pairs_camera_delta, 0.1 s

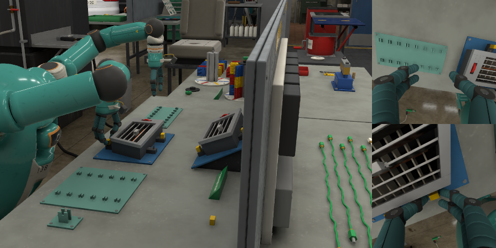R -265 48 1445, -6 95 30, -56 22 -80, 21, tips 0 -20 146, 12 20 148, -12 16 146. L -117 -134 1668, 0 95 32, -10 32 -94, 60, tips 0 39 145, 12 -38 147, -12 -38 147. Base. Camera 554, 0 -95 -32

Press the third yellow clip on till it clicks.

R: position x=+0 y=-11 z=-5 rotation rx=+0.0 ry=+0.0 rz=+0.0 grip=+6 thumb thumb_x=+0 thumb_y=-2 thumb_z=-1 index index_x=+0 index_y=+2 index_z=-1 middle middle_x=+0 middle_y=+5 middle_z=+0 | L: grip=+1 thumb thumb_x=+0 thumb_y=+0 thumb_z=+0 index index_x=+0 index_y=+0 index_z=+0 middle middle_x=+0 middle_y=+0 middle_z=+0
